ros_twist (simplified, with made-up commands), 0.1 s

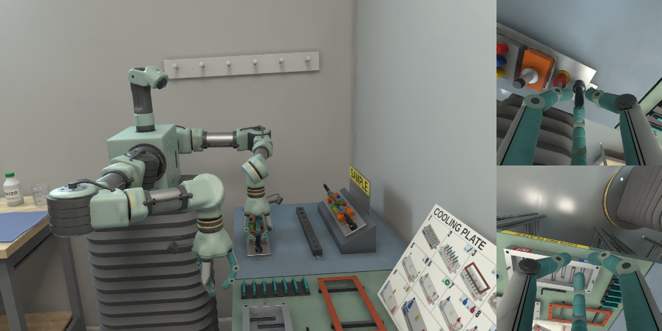R 259 -463 985, 0 0 -100, 31 95 0, 30, tips 0 -22 147, 20 12 147, -20 12 147. L 379 -51 919, 0 -1 -100, 83 -56 0, 21, tips 0 19 147, 16 -10 146, -15 -9 146. Base. Camera 347 -1332 1502, 1 97 -25, 100 -2 -6

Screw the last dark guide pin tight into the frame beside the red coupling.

right_twist: {linear: {x: 0.000, y: 0.000, z: 0.000}, angular: {x: 0.00, y: 0.00, z: 0.00}}
right_gripper: {position: 0.030}
right_thumb: {thumb_x: 0.000, thumb_y: 0.000, thumb_z: 0.000}
right_index: {index_x: 0.000, index_y: 0.000, index_z: 0.000}
right_middle: {middle_x: 0.000, middle_y: 0.000, middle_z: 0.000}
left_twist: {linear: {x: 0.000, y: 0.000, z: 0.000}, angular: {x: 0.04, y: 0.02, z: 2.15}}
left_gripper: {position: 0.021}
left_thumb: {thumb_x: 0.000, thumb_y: 0.000, thumb_z: 0.000}
left_index: {index_x: 0.000, index_y: 0.000, index_z: 0.000}
left_middle: {middle_x: 0.000, middle_y: 0.000, middle_z: 0.000}
cmd_vel: {linear: {x: 0.000, y: 0.000}, angular: {z: 0.00}}
